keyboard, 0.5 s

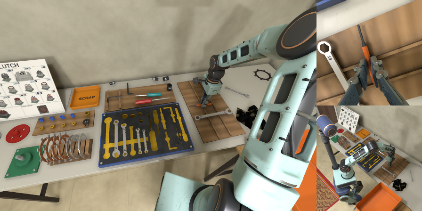R 267 640 506, 1 100 0, -12 0 99, 10. Base. Camera 680, 0 80 61, 100 0 0

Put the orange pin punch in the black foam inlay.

> a6 r33 s2 e2 x10
